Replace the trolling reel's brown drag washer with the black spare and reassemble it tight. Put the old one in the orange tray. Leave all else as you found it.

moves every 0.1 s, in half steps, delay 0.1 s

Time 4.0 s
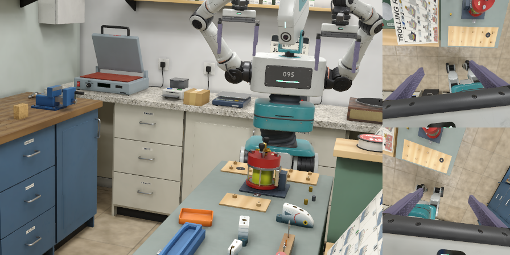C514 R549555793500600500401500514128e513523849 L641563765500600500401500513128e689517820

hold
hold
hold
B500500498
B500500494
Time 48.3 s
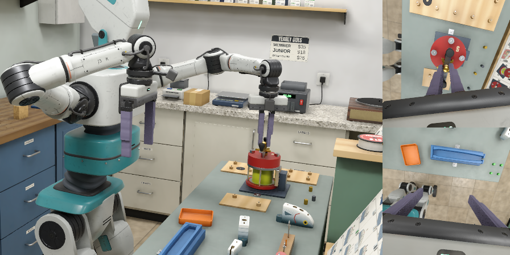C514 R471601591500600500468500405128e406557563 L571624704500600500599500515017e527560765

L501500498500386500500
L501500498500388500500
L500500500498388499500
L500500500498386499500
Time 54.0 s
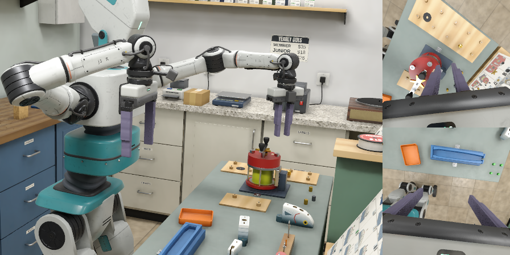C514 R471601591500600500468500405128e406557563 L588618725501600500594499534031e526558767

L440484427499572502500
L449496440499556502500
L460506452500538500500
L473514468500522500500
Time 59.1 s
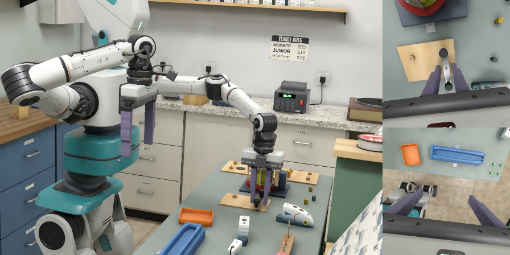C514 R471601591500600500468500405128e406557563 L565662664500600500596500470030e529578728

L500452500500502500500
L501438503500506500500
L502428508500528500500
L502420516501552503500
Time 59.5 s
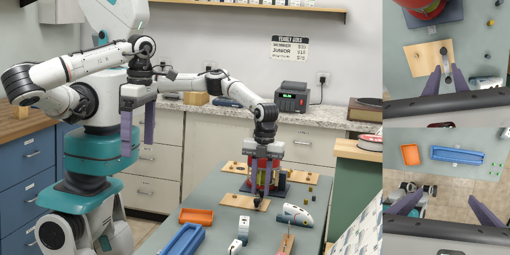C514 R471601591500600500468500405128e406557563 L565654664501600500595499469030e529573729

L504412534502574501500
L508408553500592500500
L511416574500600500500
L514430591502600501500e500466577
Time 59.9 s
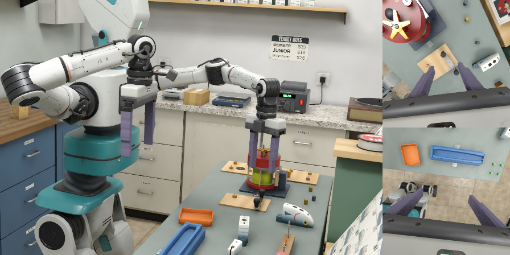C514 R471601591500600500468500405128e406557563 L566635670501600500572500430066e529565737

L514448595502596501500
L513464593502588501500
L511482582502572501500
L509496566502554501500
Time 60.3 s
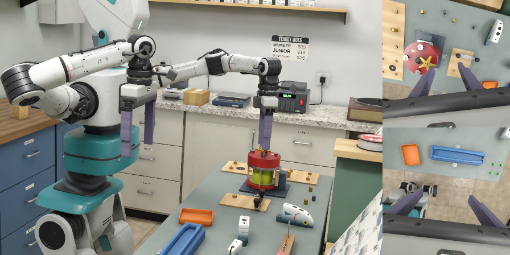C514 R471601591500600500468500405128e406557563 L568621689501600499505499400066e528560755

L508508546502532501500
L505518529502514501500
L501530513
L501536503
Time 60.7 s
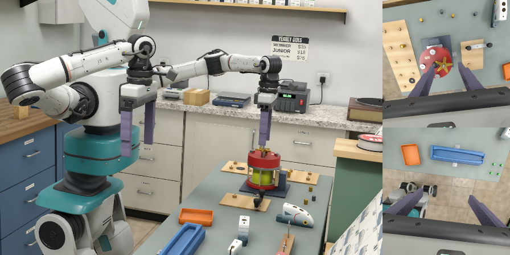C514 R471601591500600500468500405128e406557563 L570621703500600500470500405066e528562764

L500532500500500500500
L500524500500500500478
L500514500
hold
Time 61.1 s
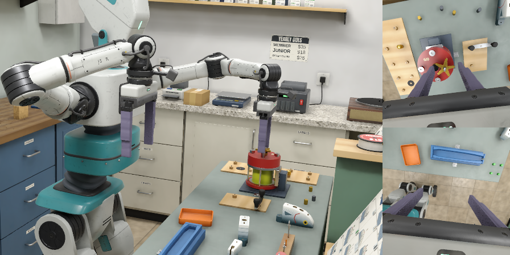C514 R471601591500600500468500405128e406557563 L570628703500600500470500405066e528565765

hold
L500500500
hold
hold
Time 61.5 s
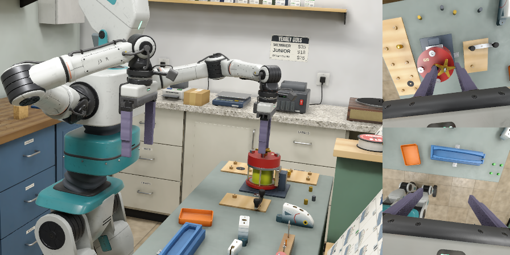C514 R471601591500600500468500405128e406557563 L571629703500600500470500405050e528565765

L500500500500502500494
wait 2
L501500498500452500500
L503500499500404500500e498488496
L503500499500386500500
L504500501500386500500
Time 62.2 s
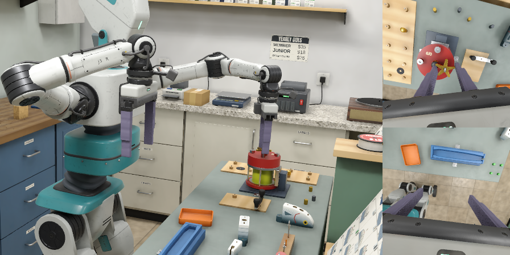C514 R471601591500600500468500405128e406557563 L571629703500600500505500400050e528564765

L504500501500386500500
L503500502500386500500e498486496
L503500502500386500500
L502500504500386500500
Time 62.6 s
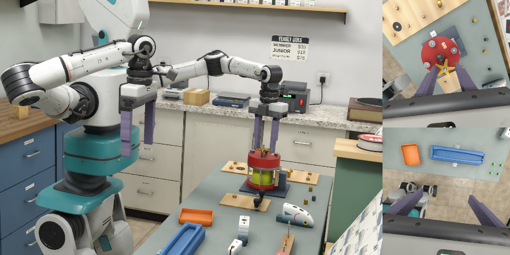C514 R471601591500600500468500405128e406557563 L572629704500600500586500449050e528562764

L501500503500386500500
L501500503500386500500
L499500504500388500500e496484499
L498500503500388500500
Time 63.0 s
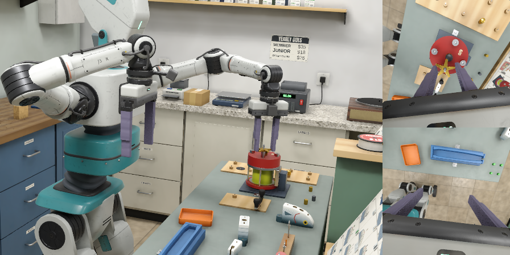C514 R471601591500600500468500405128e406557563 L572629704500600500594500533050e527560765

L498500503500386500500
L498500503500386500500
L496500502500386500500
L497500501500386500500
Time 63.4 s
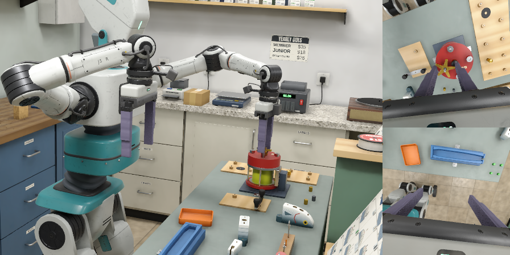C514 R471601591500600500468500405128e406557563 L571629705500600500536500593050e526557765

L496500499500386500500e494480494
L496500499500386500500
L496500499500388500500
L497500498500388500500
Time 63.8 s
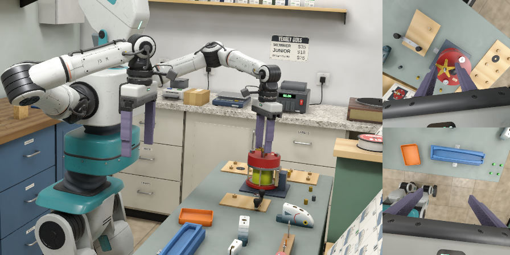C514 R471601591500600500468500405128e406557563 L570629705500600500451500587050e525553764

L497500498500386500500
L498500496500386500500e492478487
L498500496500386500500
L499500497500394500521
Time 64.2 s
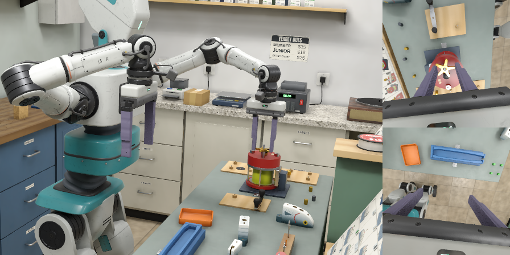C514 R471601591500600500468500405128e406557563 L570628704500600500402500519050e524549763

L499500497500436500500
L498500499500478500500
hold
hold
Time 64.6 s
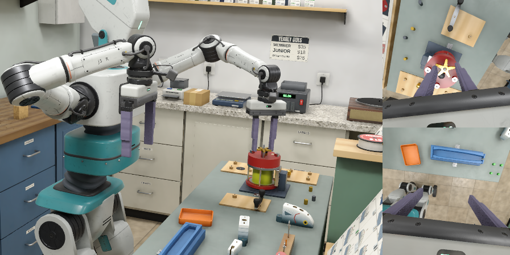C514 R471601591500600500468500405128e406557563 L570628704500600500402500478050e523547761

hold
hold
L500500500
hold
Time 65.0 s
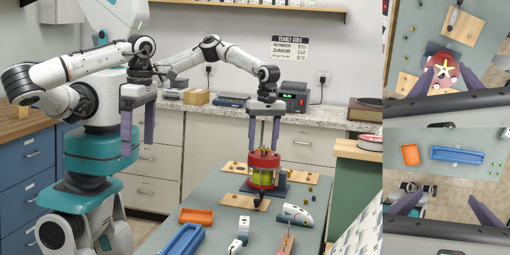C514 R471601591500600500468500405128e406557563 L570628704500600500402500479071e523547761

hold
hold
L502500501500548500500
L501500503500596500500
L502500504500612500500
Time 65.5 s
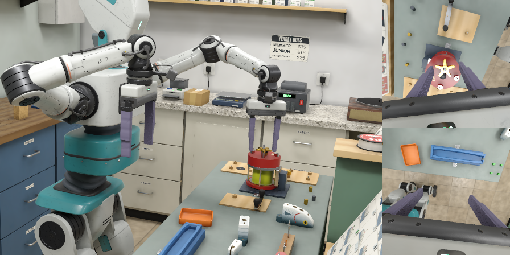C514 R471601591500600500468500405128e406557563 L570628704500600500400500494071e523548761

L503500502500614500500
L504500501500614500500e505512503
L502500501500612500500
L503498499500612500500
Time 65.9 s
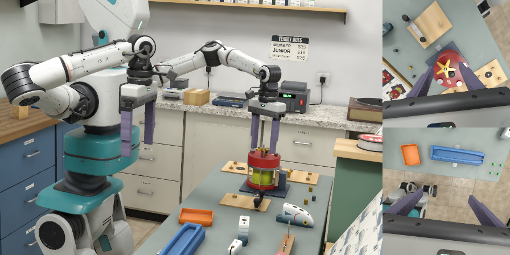C514 R471601591500600500468500405128e406557563 L571629705500600500439500579071e525552763

L503500499500612500500
L503502499500612500500
L501500498500614500500
L499500497500614500500e501506503
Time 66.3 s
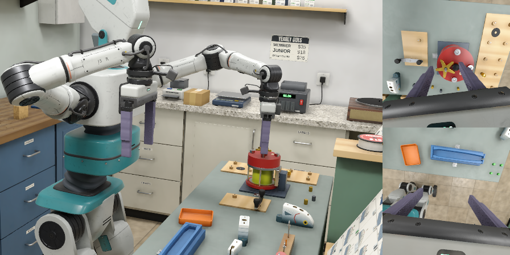C514 R471601591500600500468500405128e406557563 L571629704500600500520500598071e526556764

L499500497498612499500
L498500499500612500500
L499500502500612500500
L500500500500612500500
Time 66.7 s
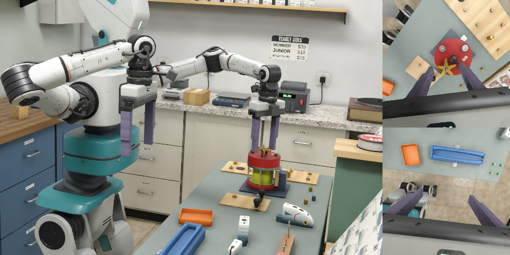C514 R471601591500600500468500405128e406557563 L571628704500600500588500548071e527558765

L498500499500614500500
L500500500500614500500
L499500502502612501500e501508503
L499500502500612500500
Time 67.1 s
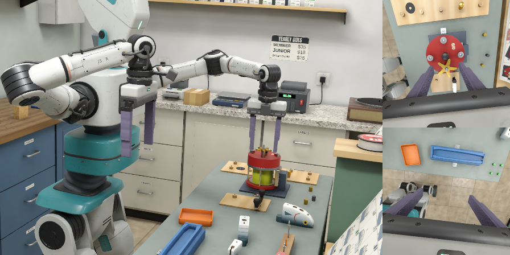C514 R471601591500600500468500405128e406557563 L571628704500600500593500463071e527561766

L499500502500612500500
L501502503502612501500e500504500
L502500501502614501500
L503498499500614500500
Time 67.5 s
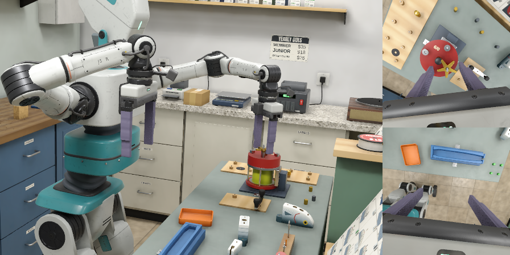C514 R471601591500600500468500405128e406557563 L571629705500600500543500410071e528563766

L503500502500612500500
L503500502500612500500
L504502501500604500473
L503500499500564500500
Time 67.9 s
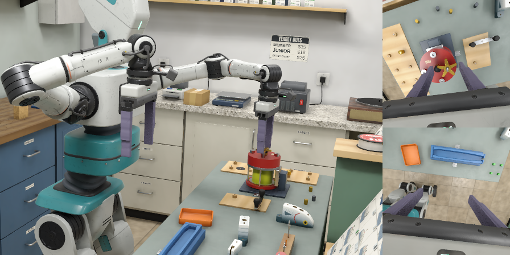C514 R471601591500600500468500405128e406557563 L571628705500600500450500414071e528565766

L500500500500522500500
hold
hold
hold
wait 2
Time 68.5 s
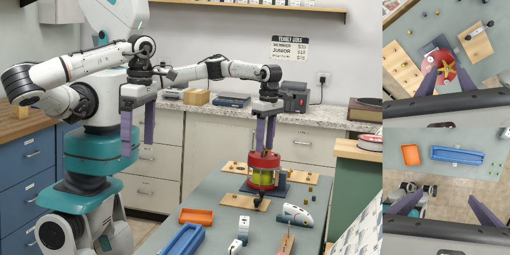C514 R471601591500600500468500405128e406557563 L571628705500600500434500425050e529566766

L499500502500454500500e498488499
L497500501500406500500
L497500501502392501500
L497500501502390501500
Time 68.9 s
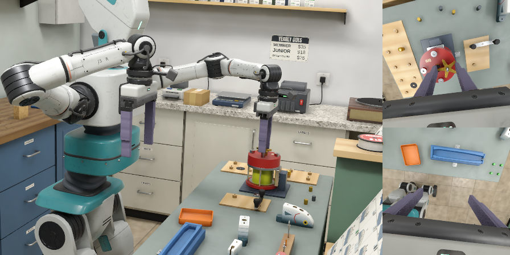C514 R471601591500600500468500405128e406557563 L571628705500600500474500403050e528565767

L496500499500390500500
L496500499500390500500e497488501
L497500498500390500500
L497500498500390500500
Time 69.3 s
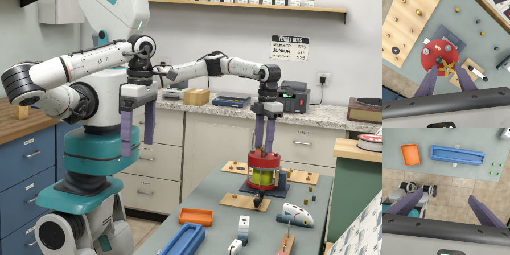C514 R471601591500600500468500405128e406557563 L570628705500600500555500417050e528563767

L498500496500390500500
L498500496500390500500e498488496
L498500496500390500500
L501500496500390500500
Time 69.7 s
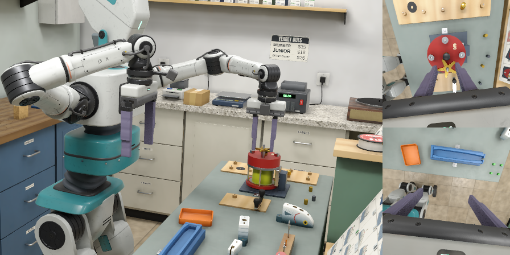C514 R471601591500600500468500405128e406557563 L570628704500600500599500486050e527561766

L501500496500390500500e498484489
L501500496500390500500
L502500497500390500500
L502500497500390500500
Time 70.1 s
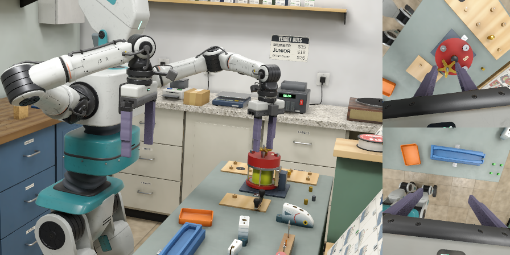C514 R471601591500600500468500405128e406557563 L570628704500600500576500565050e527558765

L502500497500390500500
L504500498500390500500
L504500498500392500500e496484492
L503500499500392500500
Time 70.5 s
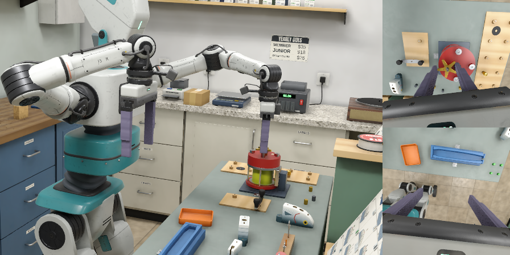C514 R471601591500600500468500405128e406557563 L571628703500600500502500600050e526556763

L504500501500390500500
L504500501500390500500
L503500502500390500500e493482493
L503500502500398500521
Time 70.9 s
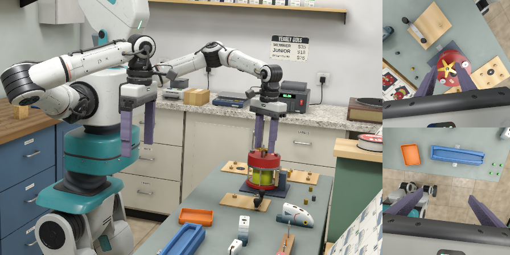C514 R471601591500600500468500405128e406557563 L571628703500600500427500568050e525553762

L502500501500436500500
hold
hold
hold
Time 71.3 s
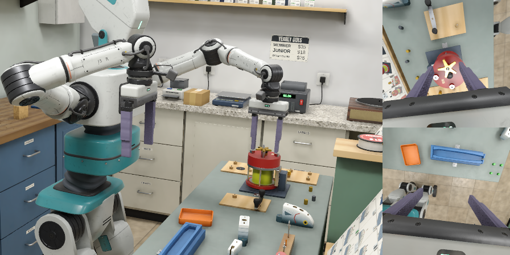C514 R471601591500600500468500405128e406557563 L572628704500600500407500536071e524550761

L500500500500500500500
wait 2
L498500499500548500500
L498502499500594500500
L498502499500608500500
L497500498500610500500
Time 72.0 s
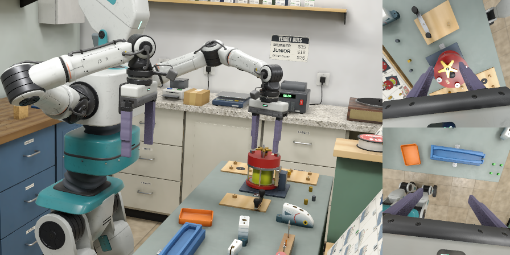C514 R471601591500600500468500405128e406557563 L572628703500600500425500566071e525552762

L497500498500610500500
L497500501500610500500e501508506
L497500501500608500500
L497498501498608499500
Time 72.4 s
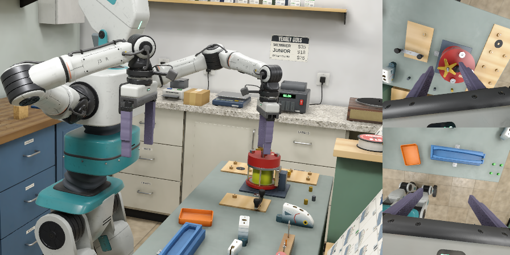C514 R471601591500600500468500405128e406557563 L571628703500600500499500600071e526555763

L496500502500610500500
L496500502500610500500
L497500501500610500500e501508506
L499500502500610500500
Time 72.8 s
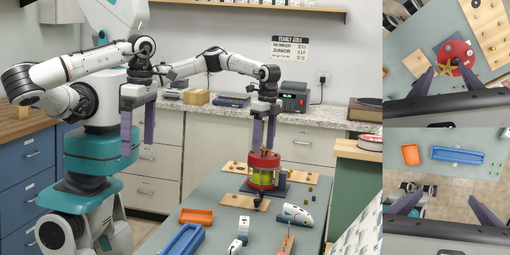C514 R471601591500600500468500405128e406557563 L570628703500600500574500567071e527558765

L499500504500610500500
L499502504500608500500
L501500503500608500500
L501500503500610500500e503508502
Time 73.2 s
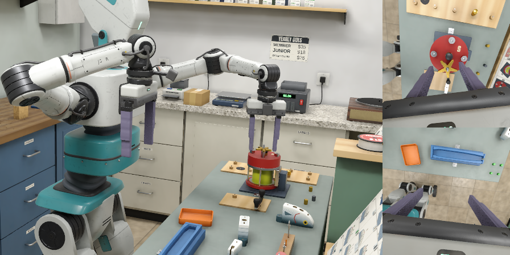C514 R471601591500600500468500405128e406557563 L570628704500600500599500490071e527561766

L502500504502610501500
L503500502500610500500
L503502502500610500500e502508501
L503500502500610500500
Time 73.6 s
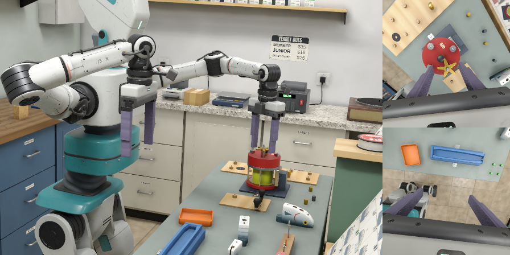C514 R471601591500600500468500405128e406557563 L570628705500600500567500425071e528563767

L503500499500608500500
L503500499500608500500
L503500499501610498500e502504497
L503500499501602498473
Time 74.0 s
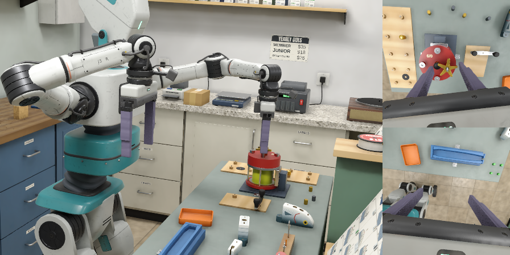C514 R471601591500600500468500405128e406557563 L571628705500600500479500402071e528565767

L501500498500562500500
L501500498500522500500
hold
hold
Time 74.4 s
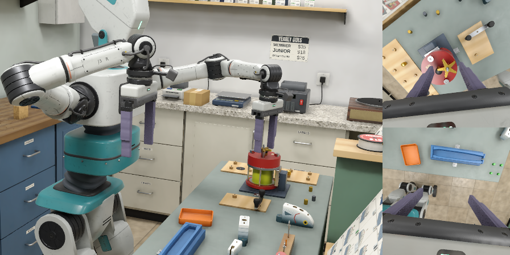C514 R471601591500600500468500405128e406557563 L571628705500600500435500424071e528566766

hold
hold
hold
L499500502500452500500
L496500502500406500500
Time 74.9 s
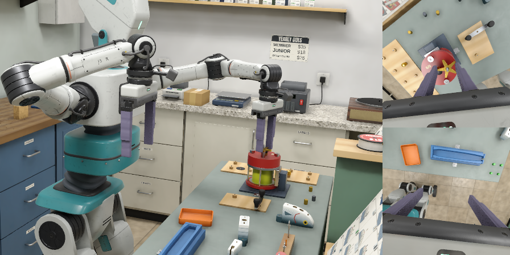C514 R471601591500600500468500405128e406557563 L571628705500600500435500424050e528566766

L496500502500392500500e497488501
L497500501500390500500
L496500499500390500500
L496500499499390502500
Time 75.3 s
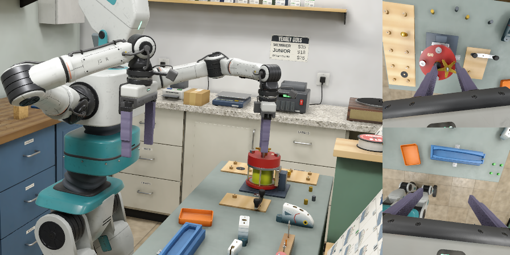C514 R471601591500600500468500405128e406557563 L571628705501600500506500400050e528564767

L497500498499390502500e498486496
L497500498500390500500
L498500496500390500500
L498500496500390500500
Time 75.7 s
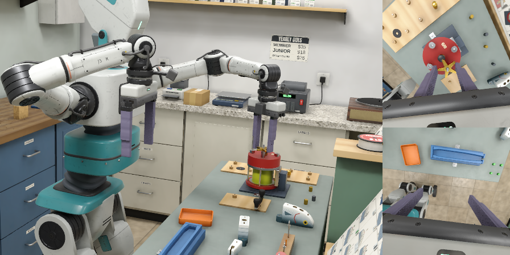C514 R471601591500600500468500405128e406557563 L570628705500600500579500439050e527561766

L498500496500390500500
L499500497500390500500
L501500496500390500500e496486495
L501500496500388500500
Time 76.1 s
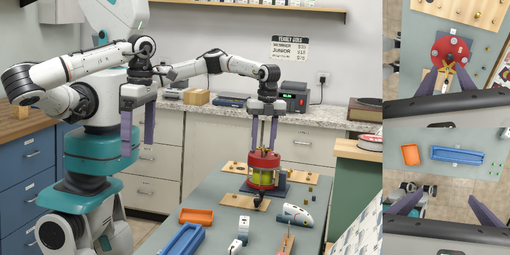C514 R471601591500600500468500405128e406557563 L570628704500600500598500518050e527560766

L502500497500390500500
L502500497500390500500
L502500497500390500500e496484492
L504500498500390500500
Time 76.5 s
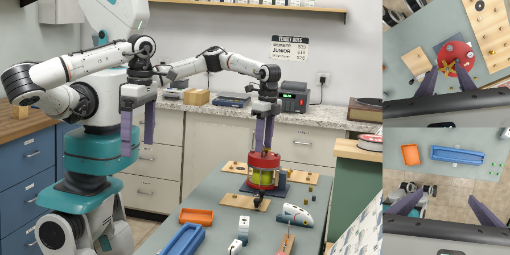C514 R471601591500600500468500405128e406557563 L570628703500600500551500586050e527557764

L504500498500390500500
L503500499500390500500
L504500501500390500500
L504500501500390500500e493482493
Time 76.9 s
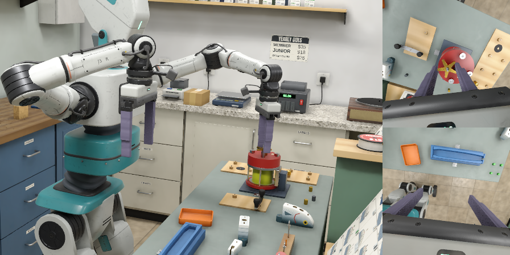C514 R471601591500600500468500405128e406557563 L571628703500600500470500595050e526554763

L503500502500390500500
L503500502500398500521
L502500501500436500500
L502500501500478500500
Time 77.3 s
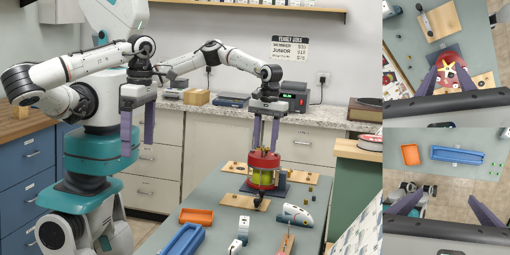C514 R471601591500600500468500405128e406557563 L572628704500600500410500543050e524551761

hold
hold
hold
hold
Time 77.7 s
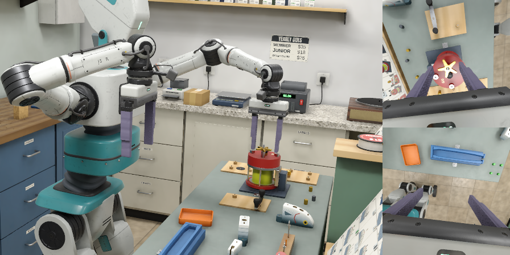C514 R471601591500600500468500405128e406557563 L572628704500600500406500534071e524551761

hold
L498500499500546500500
L497500498500592500500
L497500498500608500500
L498500496500610500500
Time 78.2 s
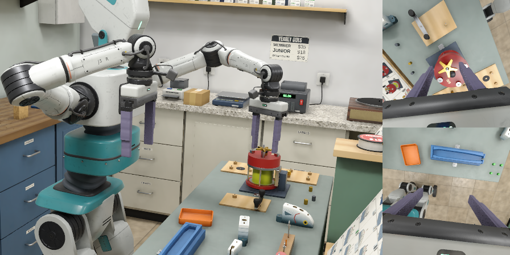C514 R471601591500600500468500405128e406557563 L571628703500600500430500571071e525552762

L497502498500608500500e503508502
L498500499500608500500
L497500501500610500500
L496500502500608500500
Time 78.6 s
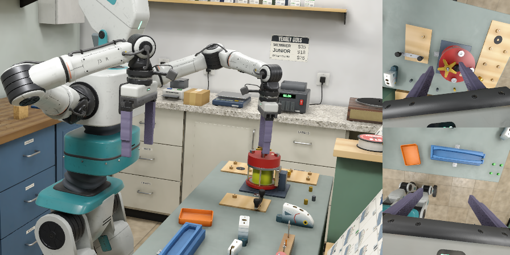C514 R471601591500600500468500405128e406557563 L571628703500600500506500600071e526555763

L496500502498608499500
L497500501500610500500
L499500502500608500500e502508504
L499500502500608500500
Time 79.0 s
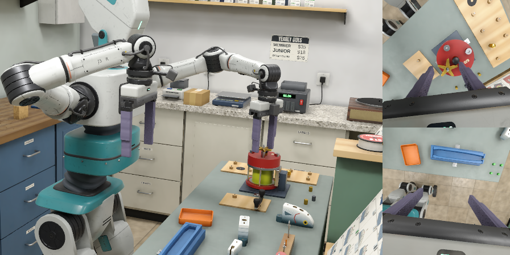C514 R471601591500600500468500405128e406557563 L570628703500600500579500562071e527558765

L498500503500608500500
L499500504500608500500
L499500504500610500500
L501502503500610500500e502506501
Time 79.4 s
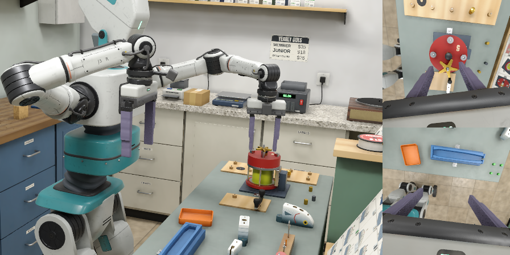C514 R471601591500600500468500405128e406557563 L570628704500600500600500494071e527561766

L502500504502608501500
L503498502500608500500
L502500501500608500500
L503502502500608500500
